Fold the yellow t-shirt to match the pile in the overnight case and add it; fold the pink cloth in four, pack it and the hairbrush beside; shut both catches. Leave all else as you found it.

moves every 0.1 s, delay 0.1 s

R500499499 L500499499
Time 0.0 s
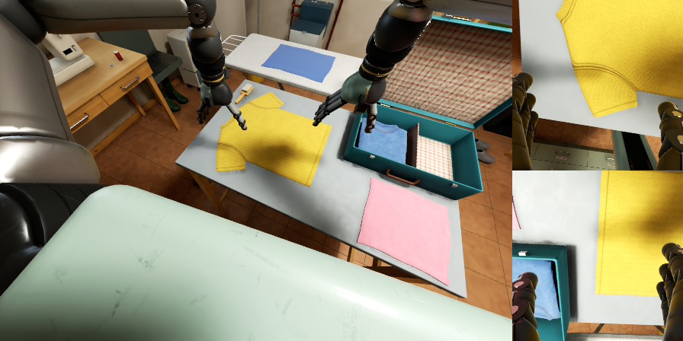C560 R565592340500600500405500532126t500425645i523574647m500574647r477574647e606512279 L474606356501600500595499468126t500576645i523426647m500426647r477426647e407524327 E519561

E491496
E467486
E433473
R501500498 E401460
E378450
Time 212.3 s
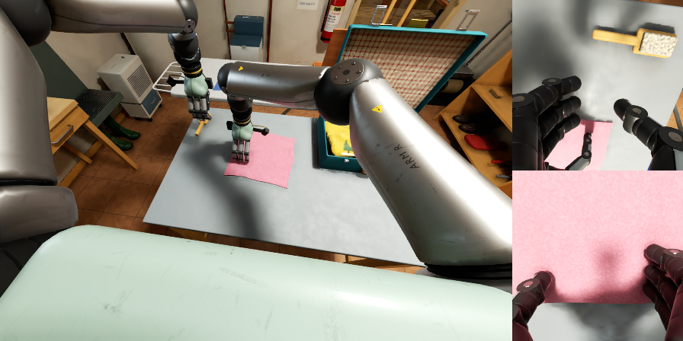C558 R489638361500600500481500402099t500440645i523557647m500557647r477557647e539543309 L453610384500600500512500599034t500527645i523474647m500475647r477474647e419516319 E508558

hold
R501500498501501500500t500500501
Rr500500499
hold
R501498499t500501500m500499500r500499499
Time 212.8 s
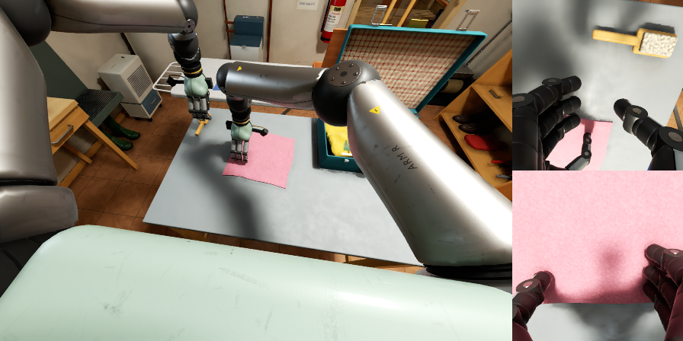C558 R489638361500600500478500403099t500440645i523558647m500557646r477558647e538543309 L453610384500600500512500599034t500527645i523474647m500475647r477474647e419516319 E508558

R502494499i500499500m500499501 L503501498
R502488498i500499500m500498501 L505503498
R504483498t500505501i500497501m500496501r500497501 L507505498
R505484499t500509501i500495501m500494501r500495501 L509506497
R507489500t500502500i500498500m500498500r500497500 L511507497500501500500
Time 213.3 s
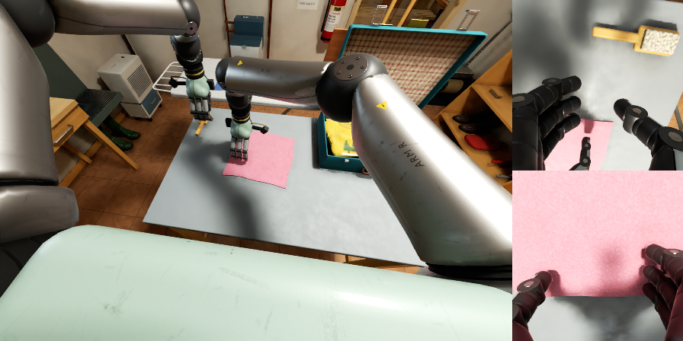C558 R489634361500600501478501403096t500441645i523557647m500556647r477556646e540540309 L454612384500600500512500599034t500527645i523474647m500475647r477474647e420517320 E508558

R508495499t500502500i500497500m500497500r500496500 L512507498
R509497499t500501499i500497499 L512507499500501500500e509511507
R510497500i500496500m500496500r500495500 L513507499500501500500e507514507
R512497501t500503500i500496500m500496500 L513507498500501500500
R513497501t500503500i500495500m500496500r500495500 L513507498501502500500
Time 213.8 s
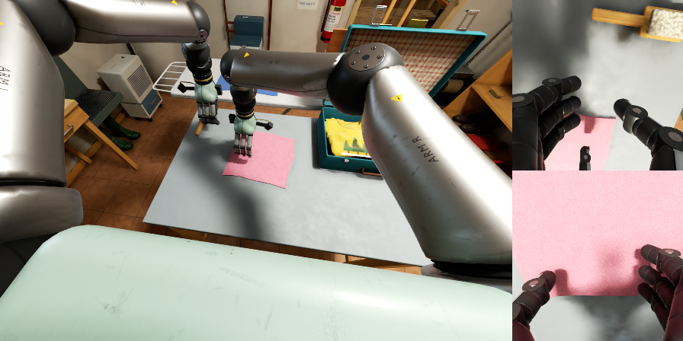C558 R493631361500600501478501403087t500446645i523552647m500551647r477551647e543538310 L460616383500600500514500599034t500527645i523474647m500475647r477474647e423521322 E508558

R514497501t500503500m500496500r500496500 L514506499
R515498501t500506500i500496500m500496500r500495500 L514506499500501500500
R516498502t500504500i500495500m500496500r500495500 L514506499500501500500
R518498503t500506500i500495500m500496500r500495500 L515507498500502500500t500501500
R519498503t500503500i500495500m500495500r500496500 L515506498
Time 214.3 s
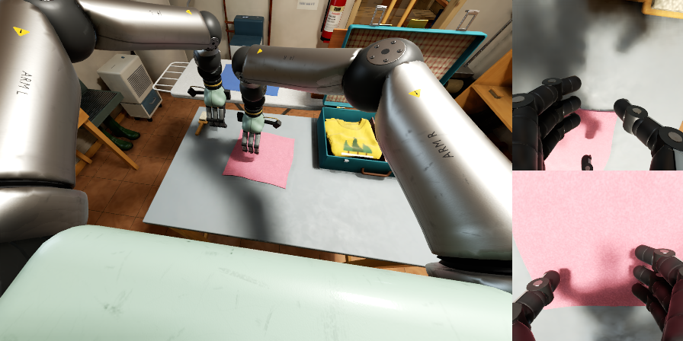C558 R500630363500600501477501403076t500451645i523546647m500545647r477544647e550537311 L467621383500600500516500599034t500527645i523474647m500475647r477474647e427524324 E508558

R520499503t500505500i500495500r500495500 L515506499500501500500
R521499503t500507500i500495500m500495500r500495500 L516506499
R522499504t500510500i500495500m500495500r500495500 L516505499500501501500
R523498504t500504500i500495500m500495500r500495500 L516505498501502501500
R525498504t500505500i500495500m500495500r500495500 L516505498
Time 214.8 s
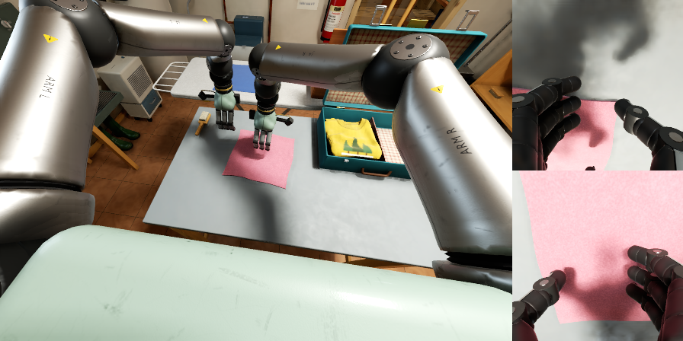C558 R511630366500600501478501403063t500458645i523539647m500539647r477538647e558536311 L475624384500600500518500598035t500527645i523474647m500475647r477474647e434526326 E508558

R526499505t500505500i500495500m500495500r500495500 L517505498500501500500
R527499506i500495500m500495500r500495500 L518504499500501500500
R528499506t500505500i500495500m500495500r500495500 L518504499500502500500
R529499506t500505500i500495500m500494500r500495500 L517504499
R525499504t500505500i500495500m500495500 L516504499
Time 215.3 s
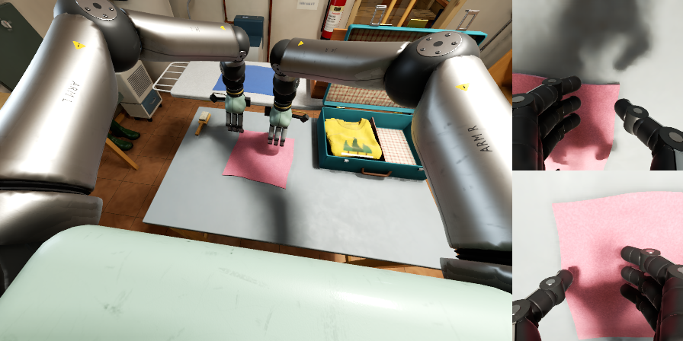C558 R525629369500600501477501403050t500465645i523532647m500532647r477531647e567535311 L484627383500600500521500598035t500527645i523474647m500475647r477474647e442529327 E508558

R521499504t500506500i500495500m500495500r500497500 L513502499
R517499503t500503499i500498499m500498499 L510501498500501500500
R511499501t500507498i500497499m500496499r500496499 L506500498
Rt500502500i500499500m500499500r500499500 L502500498
Rt500504500i500498500m500498500r500498500
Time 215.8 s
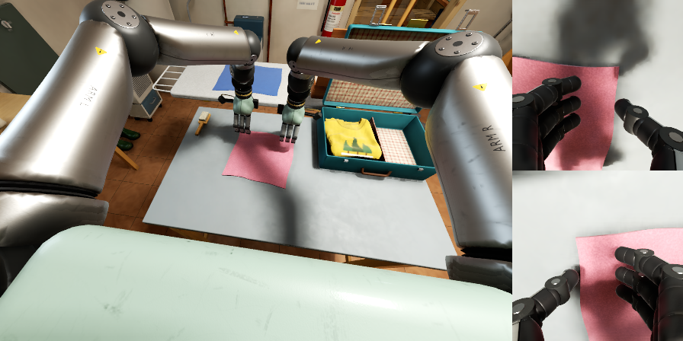C558 R535630372500600501478501403037t500471645i523526646m500526646r477526647e572535310 L491629383499600500523501597035t500527645i523474647m500475647r477474647e447531327 E508558

Rt500500501i500500501m500501500r500501500
hold
Rt500499500i500501500 L500499499
hold
R501499498
hold
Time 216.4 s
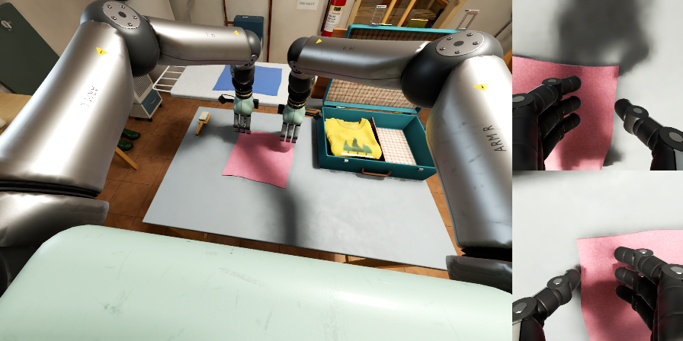C558 R535629372500600501478501403035t500473645i523526647m500526646r477526646e572535310 L491629383500600500523500597035t500527645i523474647m500475647r477474647e447531327 E508558

R501499498
hold
hold
R500503498 L500503498
R499506498500501500500 L499506498
R499507498 L499507498501501499500
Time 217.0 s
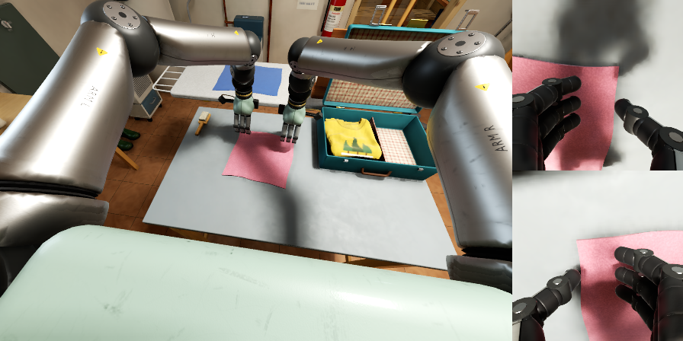C558 R536630372500600501478501403036t500473645i523526646m500526646r477526646e572535310 L491630383499600500523500597035t500527645i523474647m500475647r477474647e447531327 E508558

R499507499 L499507498
R499507498 L499507497
R499507498500501500500 L500507497
R500507498 L500507497500501500500
R499507499 L500507498
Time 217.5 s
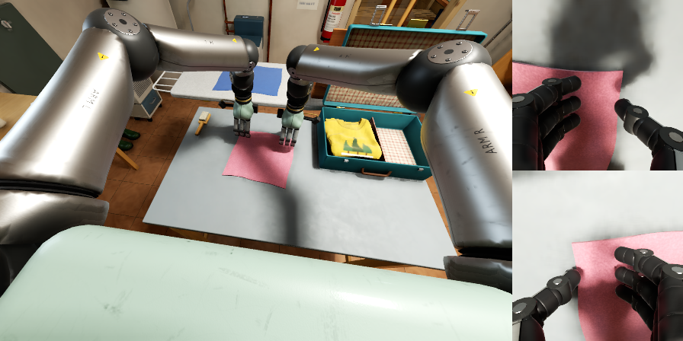C558 R535634372500600500476500403036t500473645i523526646m500526646r477526646e572538311 L491634383500600500523500597035t500527645i523474647m500475647r477474647e446534328 E508558

R499507498 L499507498
R499506498 L499507498
R500503498
hold
hold
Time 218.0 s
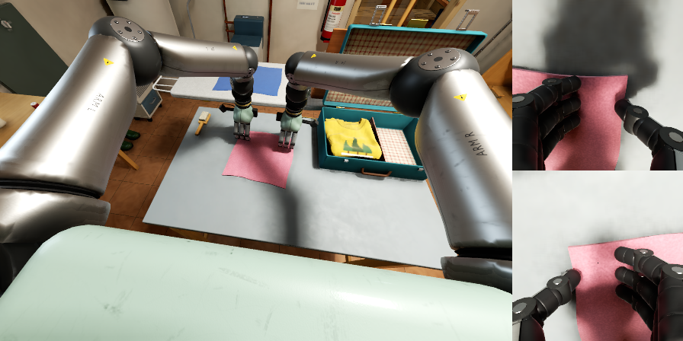C558 R535638371500600500476500403036t500473645i523526646m500526646r477526646e571540311 L490638382500600500524500597035t500527645i523474647m500475647r477474647e446536328 E508558

R500500498499501500500
hold
R500499499500500500500
R500499499
R500500499 L500501498
R500501498 L500502498
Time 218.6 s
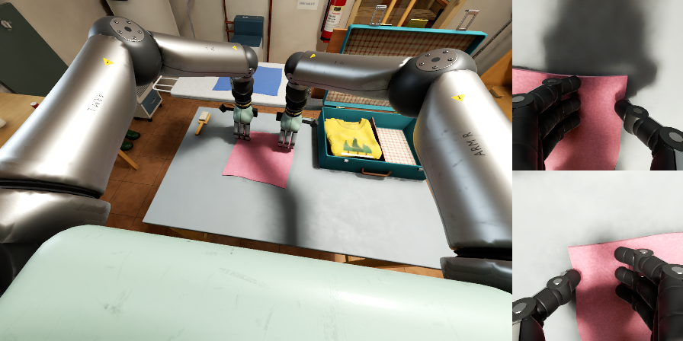C558 R535638371500600500475500403036t500473645i523526646m500526646r477526646e571540311 L490638382500600500524500597035t500527645i523474647m500475647r477474647e446536328 E508558

R500502498 L500502499
R500502499 L500502499
Lr500499500
R500502499r500500501 L500502499
Ri500500501m500500501 Lm500499500
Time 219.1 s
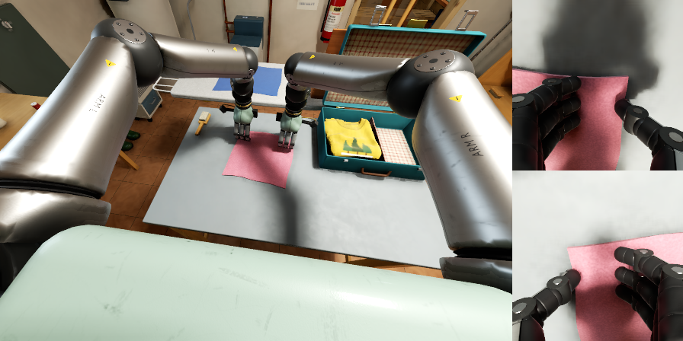C558 R534638372500600500475500403036t500473645i523526646m500526646r477526646e570541312 L490639383500600500524500597035t500527645i523474647m500475647r477475647e446537329 E508558

hold
R500503499
Rt500501500i500499500m500499500r500499500 L500503498t500499500i500501499m500501500r500501500
R500502498t500503500i500498500m500498500r500498500 Lt500497500i500502500
Rt500507498i500496499m500496499r500496499 L500502498t500494498i500504499m500503499r500503499
R500502498t500510498i500495499m500495499r500494499 L500502498t500491497i500505499m500504499r500504499
R500502498i500494499m500495499 L500502497t500491498i500505499m500505499r500505499
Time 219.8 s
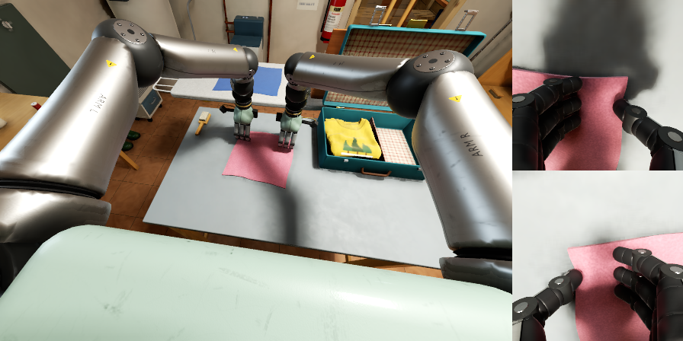C558 R534638372500600499475499403030t500476644i523524646m500524646r477524646e570541312 L490639383500600500524500597030t500524644i523476646m500476646r477476646e446537329 E508558

R501502498t500507498m500495499r500495499
R501502498t500505499i500496500m500495500r500496500 L499501498i500503500m500503500r500503500
R501502498t500504499i500496500m500496500r500496500 Lt500496500i500504500m500503500r500503500
R500502498t500504500m500497500r500496500 L500502498m500503500r500503500
R500502498i500497500m500497500 L500502498t500497500i500503500m500503500r500503500
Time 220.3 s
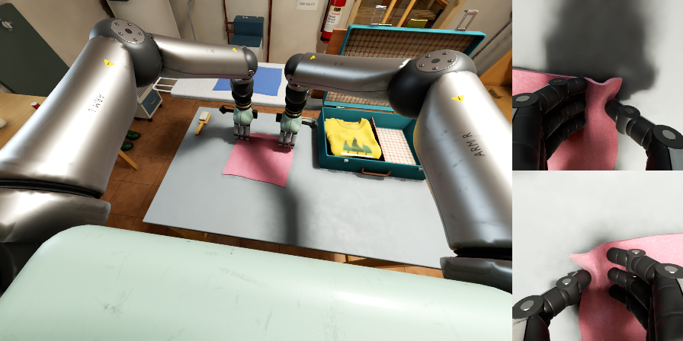C558 R534639371500600500475499403015t500485642i523518645m500518646r477518646e571541312 L490639382500600500524500597018t500516642i523481645m500481645r477481645e446537329 E508558

R500502498t500503500i500497500m500497500r500497500 L500502498t500497499i500503500m500503500r500503500
R500502498t500503500i500497500m500497500r500497500 L500502498i500503500m500503500r500503500
R501502498i500497500m500497500r500497500 L500502498t500497499i500503500m500503500r500503500
R501502498t500503500i500497500m500497500r500497500 L500502498
R501502498t500503499i500497500m500497500r500497500 L500502498i500502500m500502500r500502500
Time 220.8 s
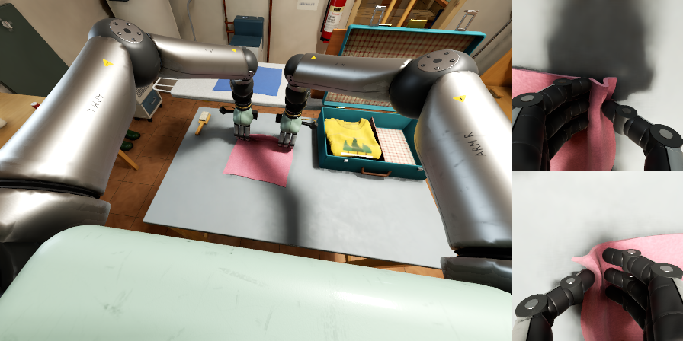C558 R534639370500600500475500403008t500488642i523514645m500514645r477514645e571541312 L490639381500600500524500597011t500513642i523485645m500484645r477484645e445537329 E508558

R501502498t500503499m500497500r500497500 L500502498t500498500i500502500m500502500
R501502498t500503499i500497500m500497500r500497500 L500502498m500502500
R501502498 L500501498t500498500r500501500
R501502498m500497500r500498500 L500502498t500498500i500501500m500502500r500502500
R501502498t500503500r500498500 L500502498i500502500
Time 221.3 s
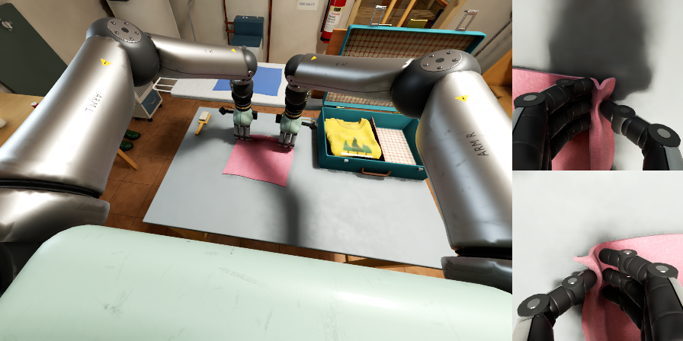C558 R534639370500600500475500403004t500490642i523510645m500512645r477511645e572541311 L490639381500600500524500597007t500511642i523487645m500486645r477486644e445536329 E508558

R501502497i500499500 L500502497t500498500
Rt500504499i500499500m500497499r500498500 Lm500502500
R501503497i500498500r500498500 L500501497t500498500r500501501
Rt500504499m500496499
R501502497 L500502497i500501500m500502500
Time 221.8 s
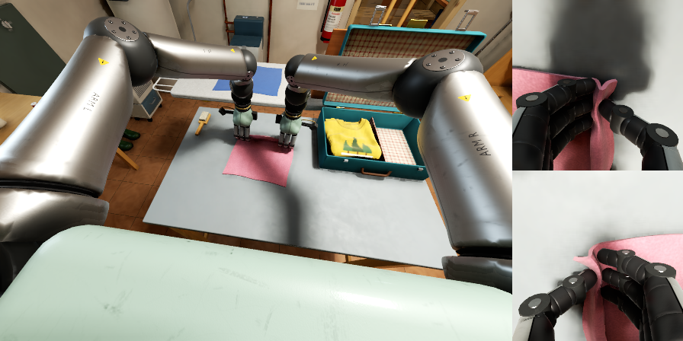C558 R534639369500600500475500403003t500490643i523509645m500511645r477509645e573540311 L490639380500600500524499597004t500510642i523489645m500488645r477489645e444536329 E508558

Lt500497499i500501500r500501500
Rt500505498i500499500r500498499 L500502498m500502500
Li500501500
R501503498r500498500 Lm500502500r500501500
hold
hold
R501502498 Lm500502500
hold
Ri500499500
hold
Rm500495499
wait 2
R501500498 L500500498
R501498497 L499497497
R500494495 L499493496
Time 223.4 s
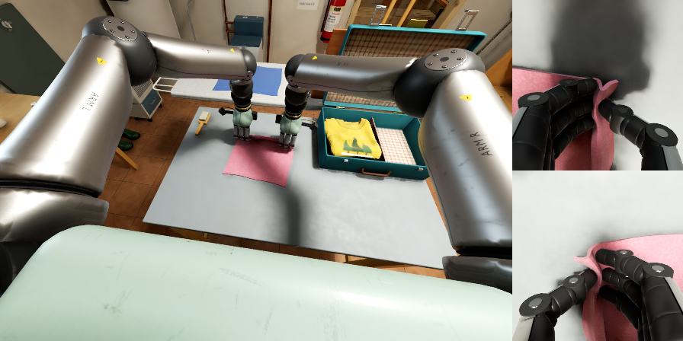C558 R534638369500600500475500403003t500491643i523507645m500511646r477508645e573540311 L490639380500600500524500597003t500510642i523491644m500488645r477490645e443536328 E508558

R499489494 L499488495
R499486493501500500500 L499485493i500501500m500503499
R499486491t500505498 L498485491
R498486489503500499500 L498485490502501500500
R497486488505500498500i500499500 L497486488504501499500r500501500
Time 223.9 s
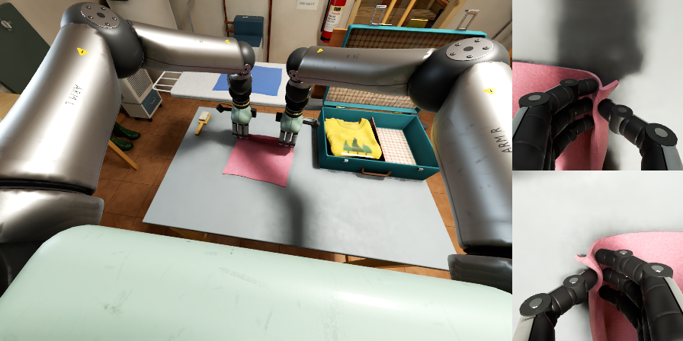C558 R533633365500600501475501403003t500491643i523507645m500512646r477508645e576537310 L489633376500600501525499597003t500509642i523491644m500488646r477490645e440532327 E508558

R497487486505500499500r500499499 L496487486505500499500t500497499
R497488485505500499500 L496488485505500499500
R497490485505500499500t500505498 L497491484506500498500
R497493484506500498500r500499500 L497493484506500498500
R496494483507500498500 L496494483507500498500
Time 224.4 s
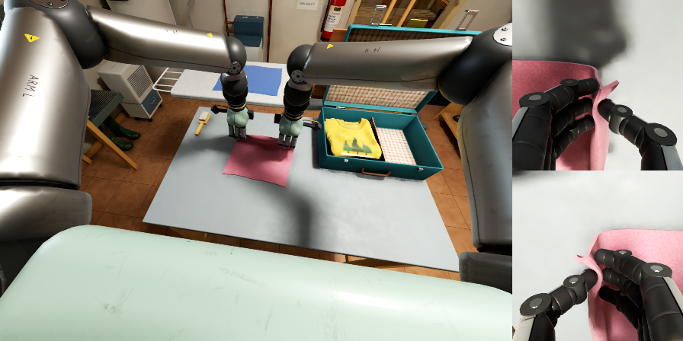C558 R531627358503599511476511404003t500491643i523506645m500512646r477507645e583531307 L487627370503599511525488596003t500509642i523491644m500488646r477491645e428526325 E508558

R496494483508500498500e504488496 L496495482508500498500m500504499
R496495482508500498500e501482495 L496496482508500498500
R496496481508500498500e500486496 L495497481508500498500
R496499482508500498500 L495499481508500498500
R496501483508500498500 L496500482508500498500
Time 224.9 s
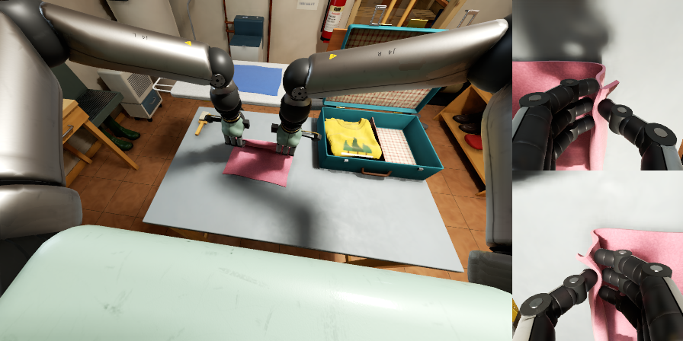C558 R529624350507596526476527407003t500491643i523506645m500511646r477507645e585524305 L485625361507596526524473593003t500509642i523492644m500488646r477491645e417524322 E508558

R496503482508500498500 L497502483508500498500
R497504482508500498500t500506498 L496504483508500498500
R496505482508500498500 L496506482508500498500e493502498
R496506482508500498500 L496507482508500498500
R496507483509499498500m500494499r500498500e480497504 L497507483509500498500
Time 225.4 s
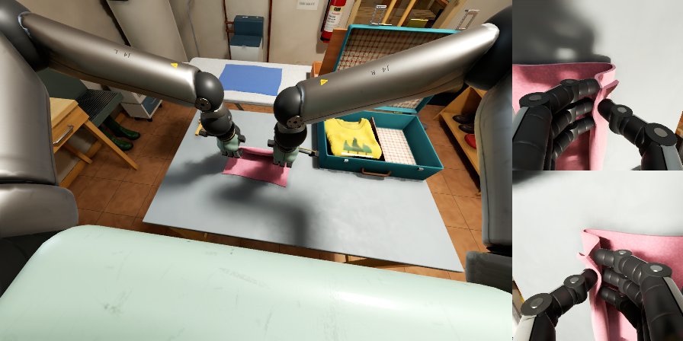C558 R527627341511591540478542412002t500491643i523506645m500511646r477507645e582524306 L483627352510591541522458588003t500509642i523492644m500488646r477491645e411525320 E508558

R496507484509499498500i500499500e473491503 L497507484509500498500
R496508484508500498500m500494498e469493503 L497508484508500498500
R497509484508501498500t500507497m500493498e467497503 L496509485508500498500
R498509486508501498500i500499500e465499503 L497509486508500498500
R498508489506500498500e467500501 L498508488507500499500
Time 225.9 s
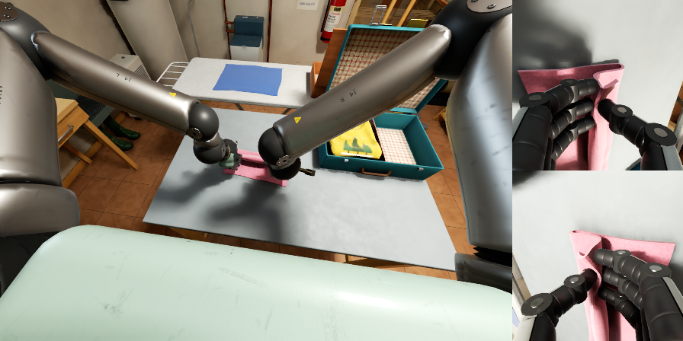C558 R525631333514583554480556420002t500491644i523506645m500511647r477506646e568521308 L481631345514583554520444580003t500509642i523492644m500488646r477491645e411529321 E508558

R499506491505500498500 L499506491505501499500
R500504493504500499500r500498499 L500504493503501499500e496513501
Le497510501
hold
hold
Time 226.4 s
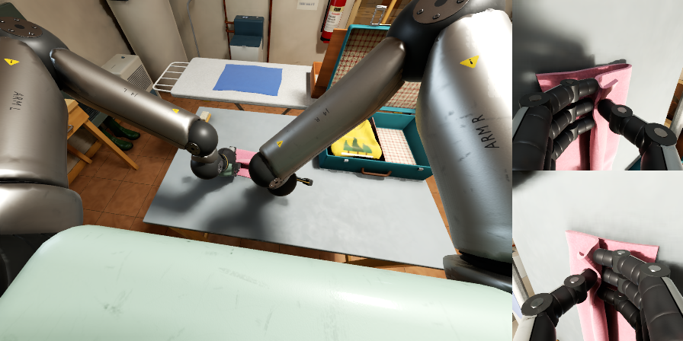C558 R525634330516579560481562424002t500491644i523505645m500511647r477505645e556522308 L480634342516579559520439576003t500509642i523492644m500488646r477491645e412534322 E508558

hold
R500499499
hold
R500500498 L500499498
R500500497e497496499 L500499497501499500500
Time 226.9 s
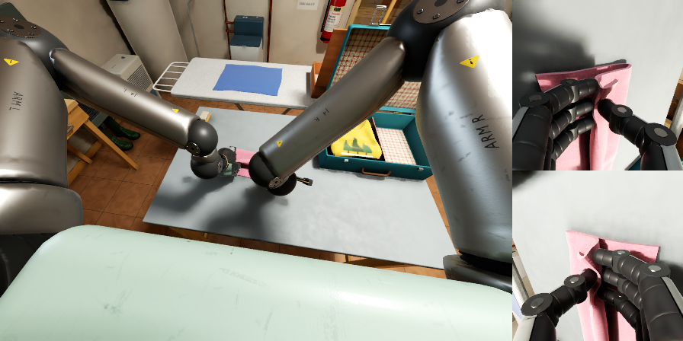C558 R524634330516579560481562424002t500491644i523505645m500511647r477505645e556522308 L480634342516579559520439576003t500509642i523492644m500488646r477491645e411534322 E508558

R500499496e495493498 L500499496
R500499495500500501500e493492497 L500500495
R499500495e493493497 L500500495
R499499496e498498499 L500499495
R500499497500499500500e501501500
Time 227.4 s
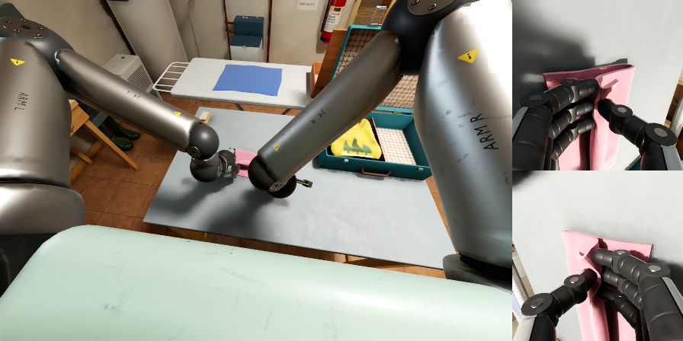C558 R524634329515579560480562424002t500491644i523505645m500511647r477505645e552519307 L480634340515579560519438576003t500509642i523492644m500488646r477491645e413534323 E508558

hold
R501500498 L501499498
hold
hold
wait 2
L502499499
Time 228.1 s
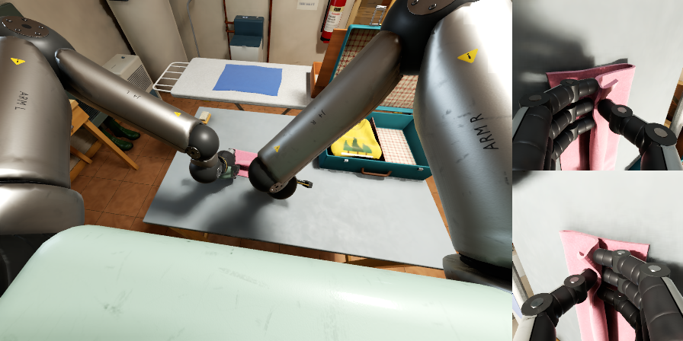C558 R524634328515579560481561423002t500491644i523505645m500511647r477505645e552519307 L480634339515579560519438576003t500509642i523492644m500488646r477491645e413534323 E508558

hold
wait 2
R501499500t500507497m500494498r500499500 L501498499
R501498500t500502499i500502501m500497499r500502501
R501498501t500498501i500505502m500499500r500505502 L502498500
R501498501t500496501i500506502m500501500r500506502 L502498501t500497499
